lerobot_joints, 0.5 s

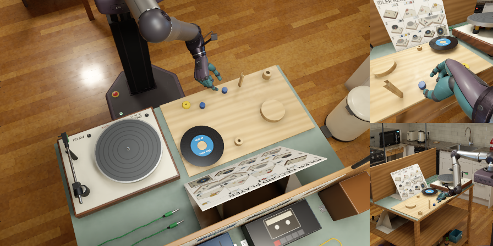R joints -8 92 37 110 21 -83 24, 435 281 58, 41 55 -73, 80 -59 0, 24, tips 15 20 125, 15 74 125, 7 44 74, -10 40 66, -21 39 60. Torso joints 907. Base. Camera 1055 -77 1161, -40 13 -91, 33 94 0
{"j1.pos": -7.7, "j2.pos": 92.3, "j3.pos": 36.7, "j4.pos": 109.8, "j5.pos": 20.6, "j6.pos": -83.3, "j7.pos": 23.8, "grip.pos": 25, "thumb_x.pos": 15.3, "thumb_y.pos": 19.7, "thumb_z.pos": 124.6, "index_x.pos": 15.4, "index_y.pos": 73.9, "index_z.pos": 125.5, "middle_x.pos": 6.5, "middle_y.pos": 43.9, "middle_z.pos": 73.8, "ring_x.pos": -9.8, "ring_y.pos": 40.1, "ring_z.pos": 66.1, "little_x.pos": -21.4, "little_y.pos": 38.8, "little_z.pos": 59.5, "t1.pos": 907.3, "forward.pos": 0.0, "left.pos": 0.0, "turn_left.pos": 0.0}

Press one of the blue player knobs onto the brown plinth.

{"j1.pos": -10.4, "j2.pos": 95.8, "j3.pos": 36.6, "j4.pos": 101.8, "j5.pos": 20.4, "j6.pos": -80.1, "j7.pos": 23.0, "grip.pos": 25, "thumb_x.pos": 15.4, "thumb_y.pos": 19.1, "thumb_z.pos": 124.7, "index_x.pos": 15.4, "index_y.pos": 73.8, "index_z.pos": 125.5, "middle_x.pos": 6.5, "middle_y.pos": 43.8, "middle_z.pos": 73.2, "ring_x.pos": -9.9, "ring_y.pos": 40.0, "ring_z.pos": 66.5, "little_x.pos": -21.3, "little_y.pos": 38.8, "little_z.pos": 60.1, "t1.pos": 907.3, "forward.pos": -0.2, "left.pos": 0.0, "turn_left.pos": 0.0}
